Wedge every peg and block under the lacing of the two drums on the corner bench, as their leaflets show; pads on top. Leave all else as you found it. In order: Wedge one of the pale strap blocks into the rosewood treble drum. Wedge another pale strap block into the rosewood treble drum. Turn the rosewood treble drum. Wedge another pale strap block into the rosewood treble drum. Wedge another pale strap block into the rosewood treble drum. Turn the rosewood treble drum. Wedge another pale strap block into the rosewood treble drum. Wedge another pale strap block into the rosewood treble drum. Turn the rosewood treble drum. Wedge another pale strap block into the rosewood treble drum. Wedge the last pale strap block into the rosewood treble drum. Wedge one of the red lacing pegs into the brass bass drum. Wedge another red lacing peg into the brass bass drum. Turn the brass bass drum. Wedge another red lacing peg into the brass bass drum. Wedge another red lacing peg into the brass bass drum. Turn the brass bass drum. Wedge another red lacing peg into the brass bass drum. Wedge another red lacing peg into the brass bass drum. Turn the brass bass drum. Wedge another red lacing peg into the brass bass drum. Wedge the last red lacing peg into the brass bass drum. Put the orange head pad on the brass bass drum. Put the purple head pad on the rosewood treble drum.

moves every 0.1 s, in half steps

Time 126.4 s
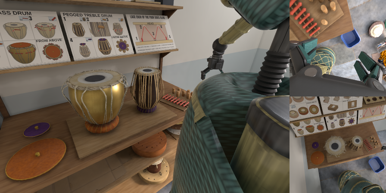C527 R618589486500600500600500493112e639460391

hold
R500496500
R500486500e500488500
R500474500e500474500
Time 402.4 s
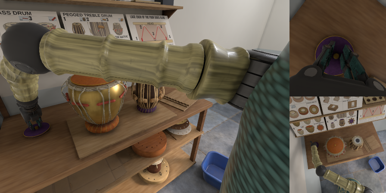C527 R341635421467591527564500577017e436516340

hold
R501494498
R503476499
R504452500
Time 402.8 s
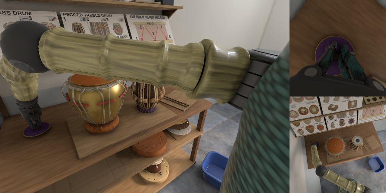C527 R342633421467591527564500577016e436514340

R512426496
R522408493e510428472
R528396493501502498500e516418468
R532394495501504498500e522414470
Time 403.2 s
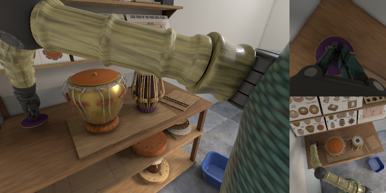C527 R346615420467590527564500577016e439498335

R535390498499504497500e524416470
R536392501499506497500e524424469
R537392505500508500500e526426469
R540394508500508500500
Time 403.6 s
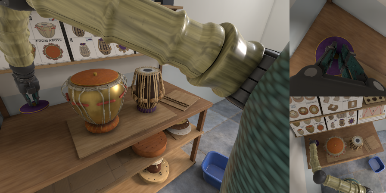C527 R352594420468591528567500574016e445480329

R543396512501510498500
R547398517501512498500
R552402520501516498500e528450472
R559406526501518498500e526456471
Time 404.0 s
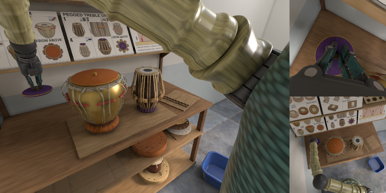C527 R363570424471590531574500568016e451466324

R564412528500518500500e526460476
R571418533498520499500
R580428538499522497500
R585436540501524498500
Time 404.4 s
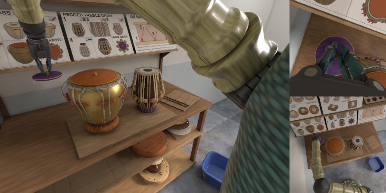C527 R378552431476591534583501556016e458457320

R591448542501524498500e518474485
R595456542501524498500e515478488
R599466543501524498500e515480495
R603472545501524498500e515480499
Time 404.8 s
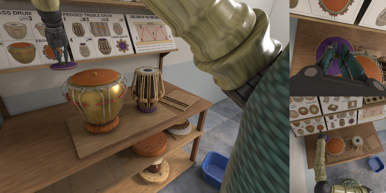C527 R398543440482591538591500541016e462451318

R605480543501524498500e514484503
R604486541501524498500e511486506
R604490541500524500500e509488510
R604494541500522500500
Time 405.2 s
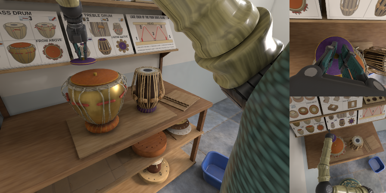C527 R421539449489591541597501525016e465446320

R607500540501522498500
R608502538501522498500
R606504537501520498500e504494523
R606508535501520498500
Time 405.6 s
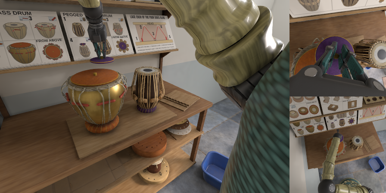C527 R444540458495591542600501509016e468443325

R604510535501520498500
R604510535501520498500
R606512535500520500500e508494541
R607514533500518500500e507496543
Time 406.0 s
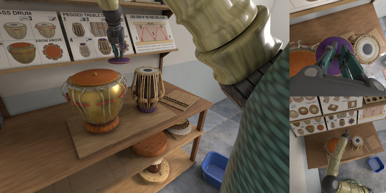C527 R467542466502591542600501495016e471440333

R605516533501518498500
R605516533501518498500
R606518531501518498500
R606518531500518500500
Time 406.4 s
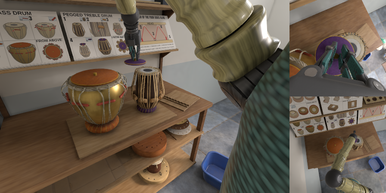C527 R487546473507591542599500483016e474438345

R594522529500516500500e513500556
R579528523501514498500
R546536513
R520540503501504498500
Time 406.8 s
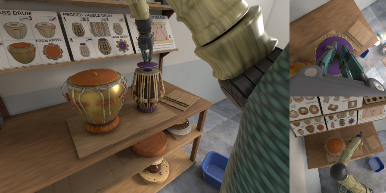C527 R507553479512591540596500472016e477438356

R507526498
hold
R499498497
hold
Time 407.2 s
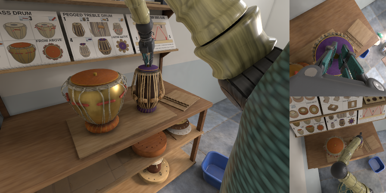C527 R508556479512591540596500471016e477439358

hold
hold
R498506506
R498512510
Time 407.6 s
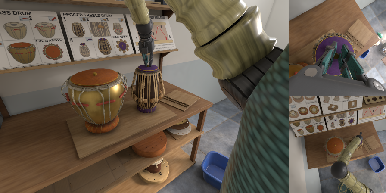C527 R507557480512591540596500471016e477439359

R499516508
R499514502
hold
hold
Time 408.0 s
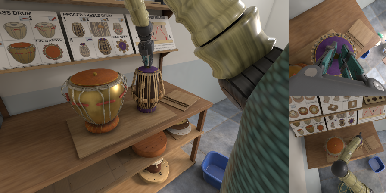C527 R507559481512591541596500471016e477440361

hold
hold
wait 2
R500500500500500500514
hold
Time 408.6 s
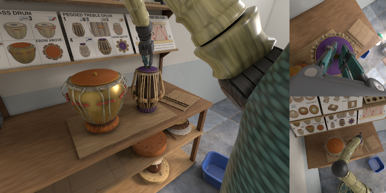C527 R507559481512591540596500471017e477440361

hold
hold
R501496498
R500478496
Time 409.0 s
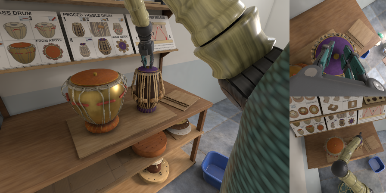C527 R507559481512591540596500471030e477440361

R499456491
R498438489
R499428487499500502540e499488457
R505422487
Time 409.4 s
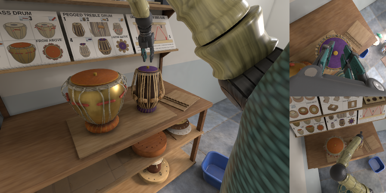C527 R507549479512591540596500471030e477438353

R511422489500500500500
R514434490
R515450493
R510472497
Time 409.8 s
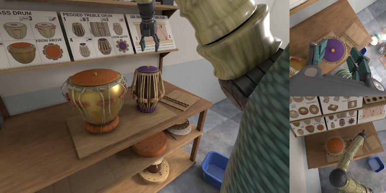C527 R510533477512591541596500472070e480434346

hold
hold
hold
hold
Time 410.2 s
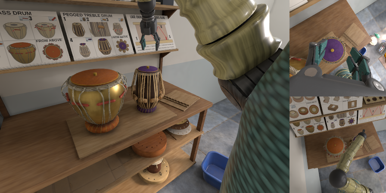C527 R510532477512591540596500472070e480433346

hold
hold
hold
hold
